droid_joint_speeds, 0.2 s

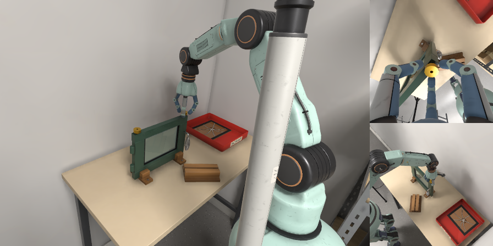R joints -2 27 86 0 60 158, 534 19 1011, 0 0 -100, -91 -41 0, 38, tips 0 -27 146, 23 14 146, -24 14 147. Torso joints 274. Base. Camera -270 519 1450, 75 -48 -46, -48 -87 11

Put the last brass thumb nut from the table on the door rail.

[0.01, 0.00, -0.01, -0.01, 0.02, -2.19, 0.72, 0.000, 0.000, 0.000, 0.000, 0.000, 0.000, 0.000, 0.000, 0.000, 0.000, 0.000, 0.000, 0.00]
